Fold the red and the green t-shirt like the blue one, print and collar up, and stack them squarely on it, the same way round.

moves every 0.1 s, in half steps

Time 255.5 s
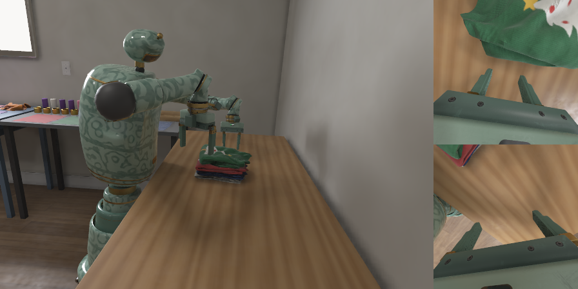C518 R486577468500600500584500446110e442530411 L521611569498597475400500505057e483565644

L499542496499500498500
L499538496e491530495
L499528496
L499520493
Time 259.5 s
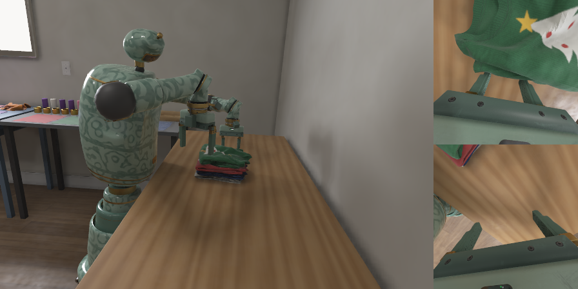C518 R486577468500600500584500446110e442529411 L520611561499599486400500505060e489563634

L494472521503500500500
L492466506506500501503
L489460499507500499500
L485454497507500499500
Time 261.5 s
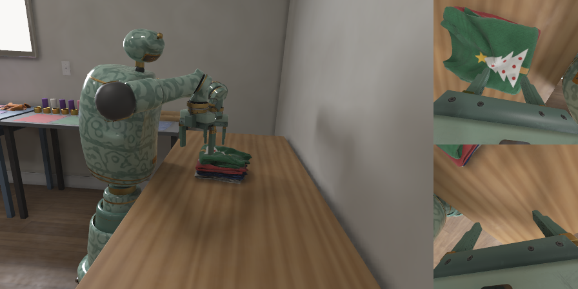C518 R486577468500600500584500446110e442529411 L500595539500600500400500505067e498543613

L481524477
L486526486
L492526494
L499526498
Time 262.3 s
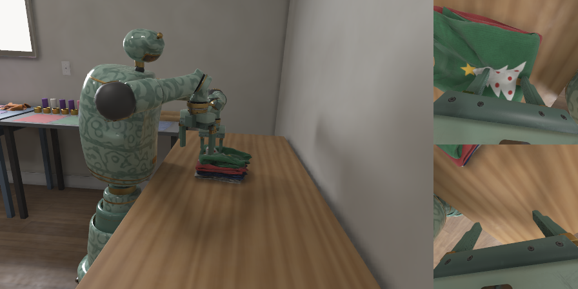C518 R486577467500600500584500446110e442529411 L498607536500600500400500505067e498552609

L498518501
L500516500
L500514500
L500512500
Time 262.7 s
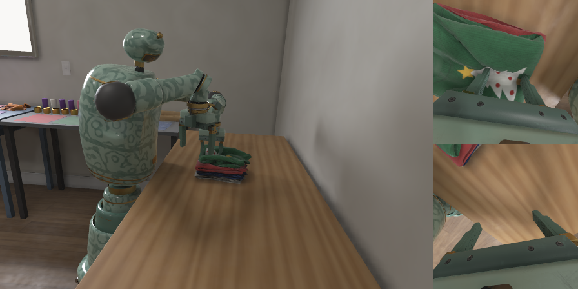C518 R486577467500600500584500446110e442529411 L498610537500600500400500505066e497555609

L498510501
L498508501
hold
hold
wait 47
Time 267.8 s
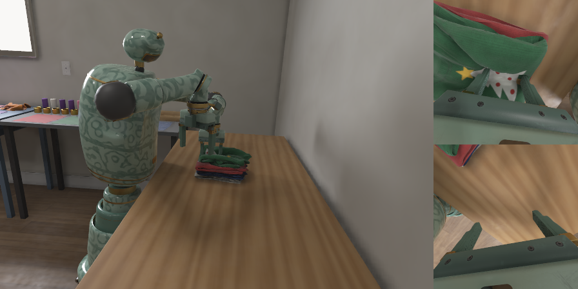C518 R486577467500600500584500446110e442529411 L498612537500600500400500505066e497556609

L499492498
L499482498
L500474500
L498470501
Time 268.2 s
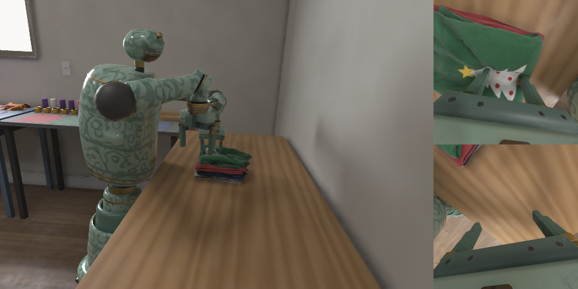C518 R486577467500600500584500446110e442529411 L498608536500600500400500505067e498554609

L498468501
L500464503
L502456509
L507448518
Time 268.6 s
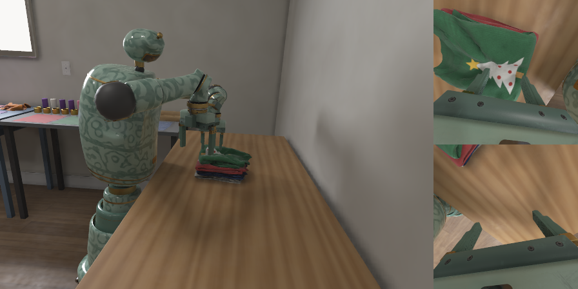C518 R486577467500600500584500446110e442529411 L498599538500600500400500505067e498547610

L512448527
L514452535
L517464540
L520476543e493496539
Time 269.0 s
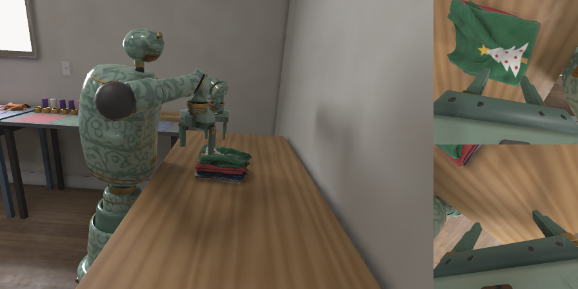C518 R486577467500600500584500446110e442529411 L502590546500600500400500505067e497540617

L522484546
L523488551
L527490555
L527494555
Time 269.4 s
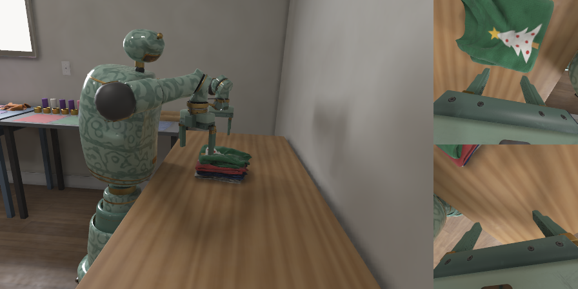C518 R486577467500600500584500446110e442530411 L507587557500600500400500505067e494540627

L516498536
hold
hold
hold
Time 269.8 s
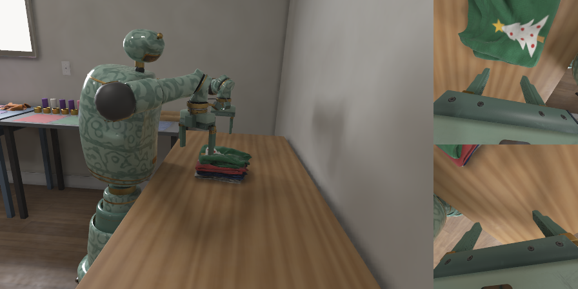C518 R486577467500600500584500446110e442530411 L509587560500600500400500505067e493540631

L494500489499486498504
L488500479499470498506
L484502474500464500500
L484504474500462500500
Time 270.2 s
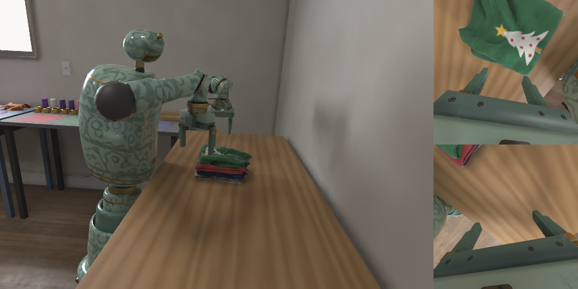C518 R486577467500600500584500446110e442530411 L506588556500600500401500484073e494538628

L485504476500462500500
L487504477500464500504
L487504477500464500500
L485506479498464501500e503492482
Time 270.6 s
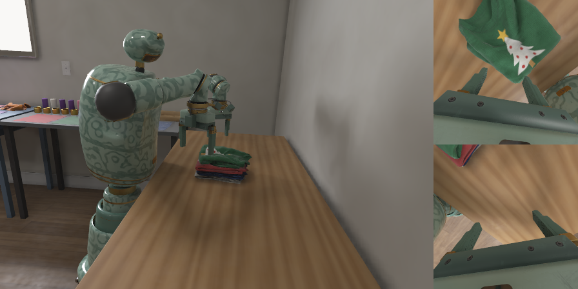C518 R486577467500600500584500446110e442530411 L504589550501600500410501457077e495534623

L486506480498464501500e503496482
L488506482500464500505e503494482
L488506482500464500500
L488508482500464500500
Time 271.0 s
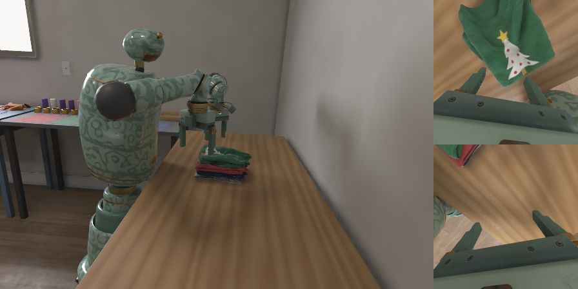C518 R486577467500600500584500446110e442529411 L501591546500600500425500434082e496533619

L487508485498466501500
L487508485498470501500
L487510485500470500500
L488512482500470500503
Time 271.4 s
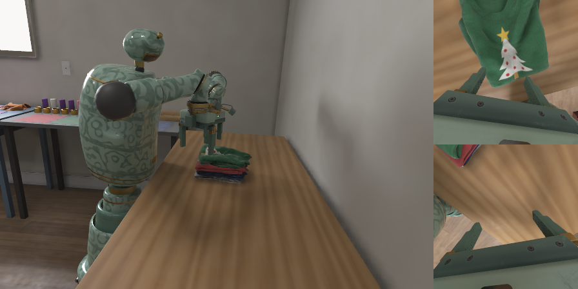C518 R486577467500600500584500446110e442529411 L499593543500600500444500417082e496530616

L486514483500470500500
L487514485500470500500
L489514486500470500500
L490514488500470500500
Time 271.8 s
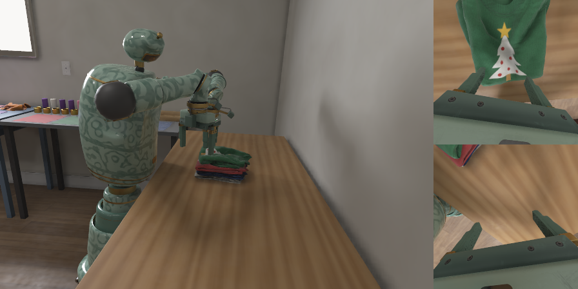C518 R486577467500600500584500446110e442529411 L496596539500600500464500407085e496529611

L491516489500470500500
L492516491498470501500
L494516492498470501500
L496518495500472500500e502508493
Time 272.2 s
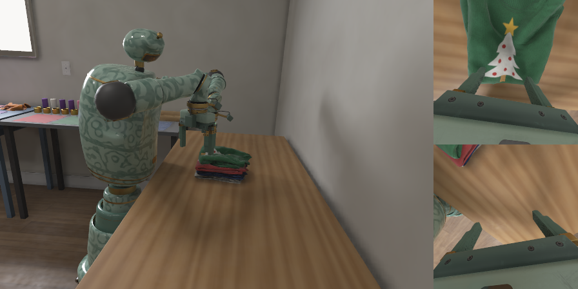C518 R486577467500600500584500446110e442529411 L495600537500600500486500401085e497529608

L497520497500482500500
L499520498500494500503
L499520498
L499520498
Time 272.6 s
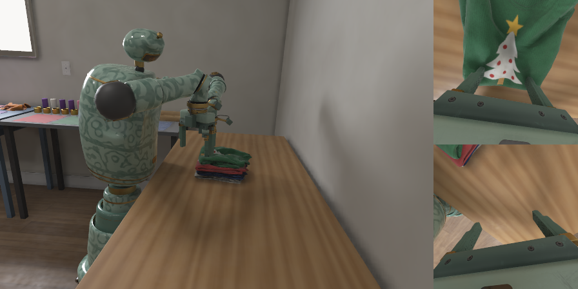C518 R486577467500600500584500446110e442529411 L495605537500600500492500400088e497532607

L499518498
L500514500499500498505
L500512500
L499512498500500500503
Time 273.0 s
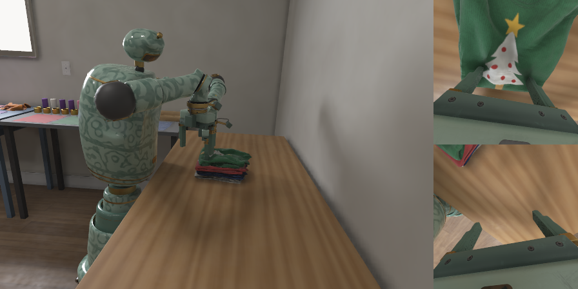C518 R486577468500600500584500446110e442529411 L495608536500600500492500400096e498534607

L499512498
L499510498500502500503
L499508498
L497506497500500500500
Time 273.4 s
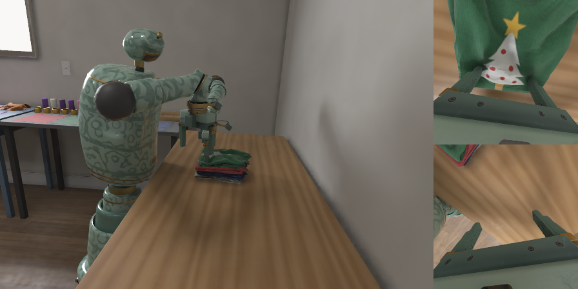C518 R486577467500600500584500446110e442529411 L495610536500600500491500400098e498536606

L499504498
hold
hold
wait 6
L499488498
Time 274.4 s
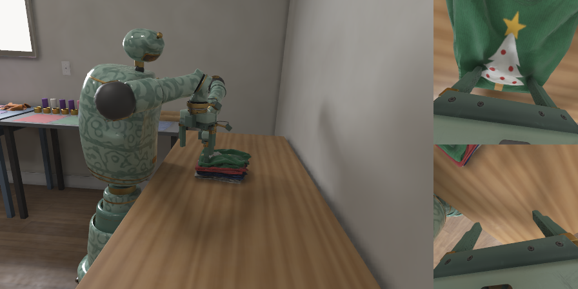C518 R486577467500600500584500446110e442529411 L495611536500600500491500400098e498536606

L499476498
L498470501
L498470501
L498470501
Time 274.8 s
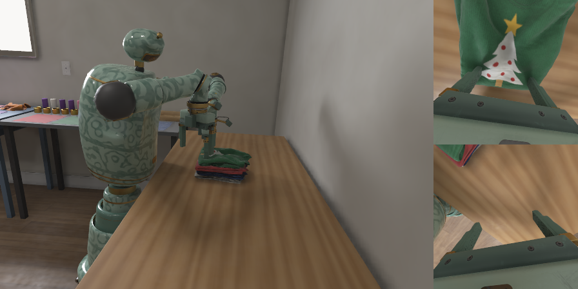C518 R486577467500600500584500446110e442529411 L494605536500600500491500400098e497532606

L498468501500502500500
L502466506500508500500
L505464512500516500500
L507464521500520500500
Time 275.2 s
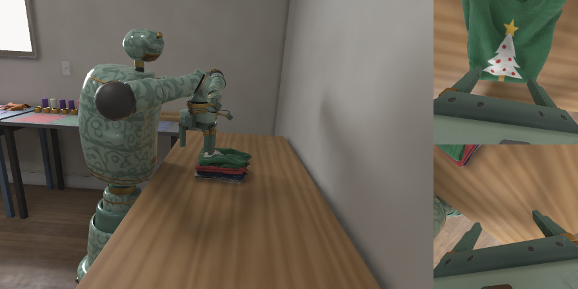C518 R486577467500600500584500446110e442529411 L495598537500600500485500401098e496527608

L510462528500520500500
L511468532500520500500
L512474534500520500500
L516482536502526499500
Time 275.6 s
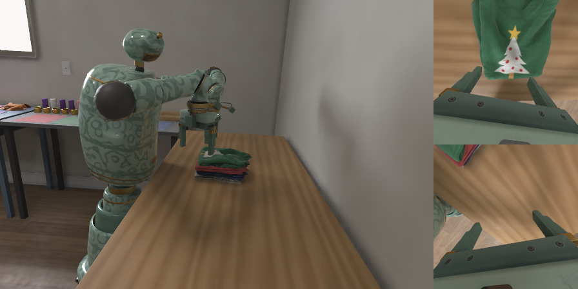C518 R486577467500600500584500446110e442529411 L497591544500600499470499405098e495525616

L519486539502532499500e496516539
L519490542500534500500
L522492546500534500500
L525492549502534499500
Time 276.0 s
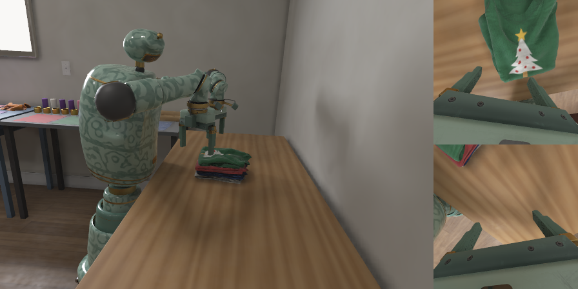C518 R486577467500600500584500446110e442529411 L502588553500600499447500415098e493529625

L528492552502534499500
L530494556500532500500
L530498556500530500500
L516498536500520500500
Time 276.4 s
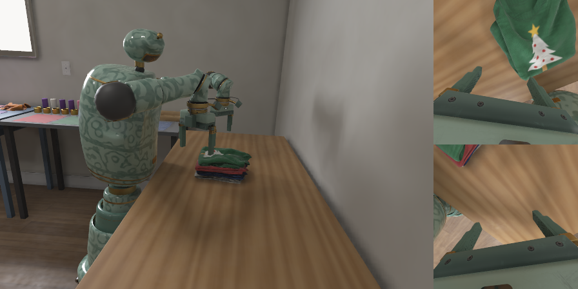C518 R486577468500600500584500446110e442529411 L509587565500600499428500431098e490532636

hold
hold
hold
L490494526502502499503
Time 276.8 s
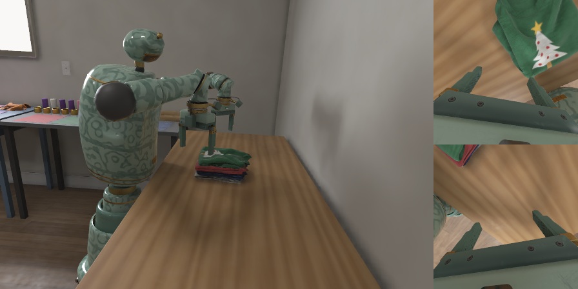C518 R486577467500600500584500446110e442529411 L509587566500600499425500433098e490533637

L481488549502506499504
R498498501 L476484559500508500500
L474484560500508500500
L476484559500508500500
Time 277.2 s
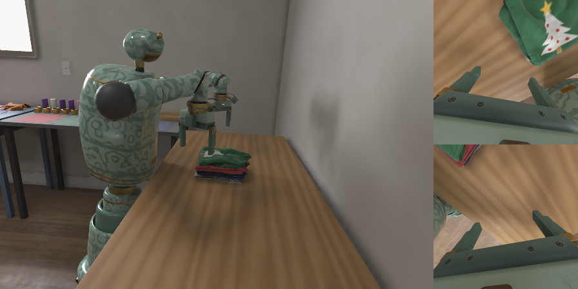C518 R486577468500600500584500446110e442529411 L504584578501600500422500437102e483532648

L474484557501508502504
L474484557501508502500
L476484559500508500500
L476484559500506500500
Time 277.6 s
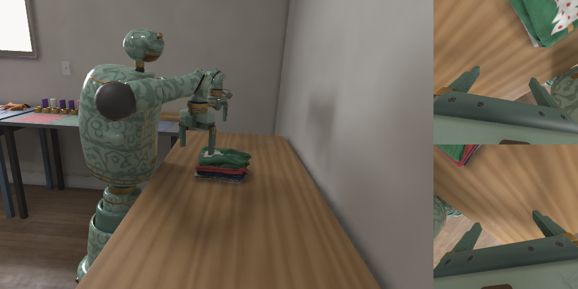C518 R486577467500600500584500446110e442529411 L499581591501600499418500442106e473532659

L476486559503506500503
L477486557503508500500
L479486553501508502500
L485490533
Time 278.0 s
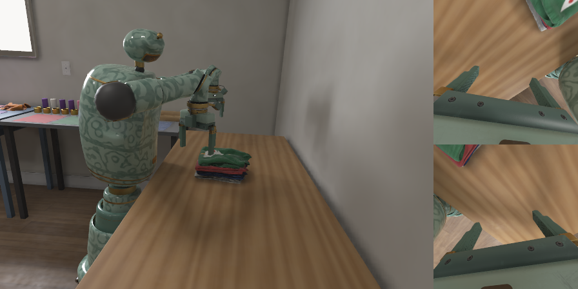C518 R486577467500600500584500446110e442529411 L494578603500600500415500447109e462533668

L493496511
hold
L500500500
hold
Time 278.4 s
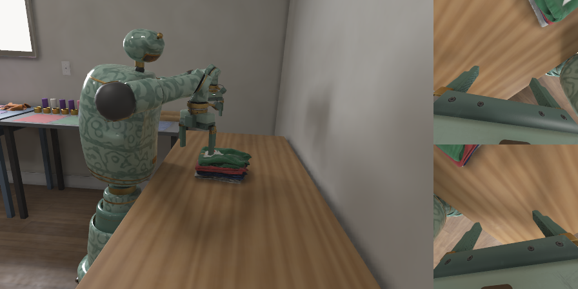C518 R486577467500600500584500446110e442529411 L494577605500600500415500447109e460533669

hold
hold
hold
hold
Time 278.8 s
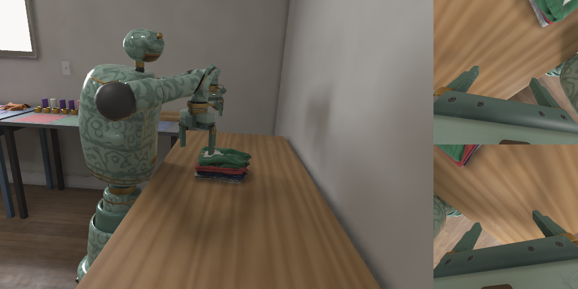C518 R486577467500600500584500446110e442529411 L494577605500600500415500447109e461533669

hold
hold
hold
hold
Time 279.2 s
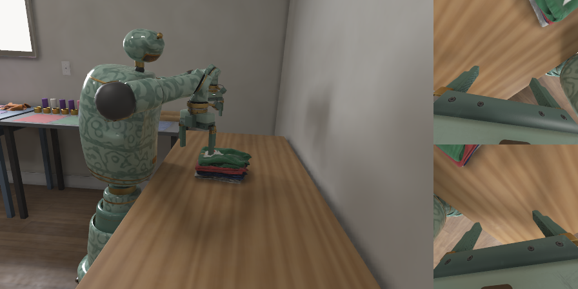C518 R486577467500600500584500446110e442529411 L494577605500600500415500447109e461533669

done
